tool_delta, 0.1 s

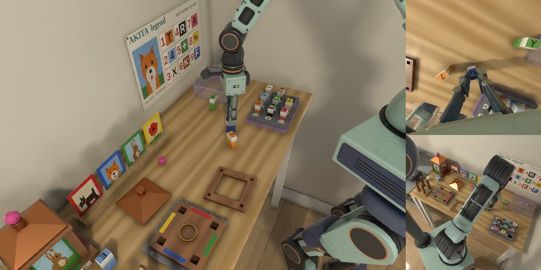R 62 581 714, 0 100 0, -15 0 99, 19. Base. Camera 642, -4 68 74, 100 6 0

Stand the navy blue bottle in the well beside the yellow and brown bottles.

R499500495500500500496 B500500500
